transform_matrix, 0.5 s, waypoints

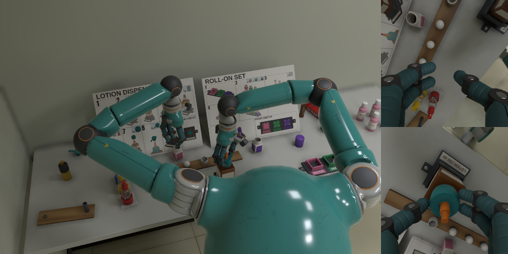R 374 105 143, 0 1 -100, -78 63 0, 39, tips 0 -30 145, 12 27 146, -12 27 146. L 400 291 211, 5 2 -100, -75 -66 -5, 25, tips 0 22 146, 12 -20 147, -12 -20 147. Base. Camera -577 200 1058, 78 2 -63, 1 -100 -3
right matrix: -0.627 -0.779 0.002 0.374 -0.779 0.627 0.005 0.105 -0.005 0.002 -1.000 0.143; gripper: 0.039; thumb: 0.000 -0.030 0.145; index: 0.012 0.027 0.146; middle: -0.012 0.027 0.146
left matrix: 0.658 -0.752 0.048 0.400 -0.753 -0.658 0.021 0.291 0.016 -0.050 -0.999 0.211; gripper: 0.025; thumb: 0.000 0.022 0.146; index: 0.012 -0.020 0.147; middle: -0.012 -0.020 0.147
base: 0.000 0.000 0.000

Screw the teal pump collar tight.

right matrix: 0.346 -0.938 0.004 0.374 -0.938 -0.346 0.002 0.105 0.000 -0.004 -1.000 0.142; gripper: 0.046; thumb: 0.000 -0.031 0.145; index: 0.012 0.031 0.146; middle: -0.012 0.031 0.146
left matrix: 0.657 -0.752 0.046 0.400 -0.754 -0.657 0.020 0.291 0.015 -0.048 -0.999 0.211; index: 0.012 -0.019 0.146
base: 0.000 0.000 -0.001
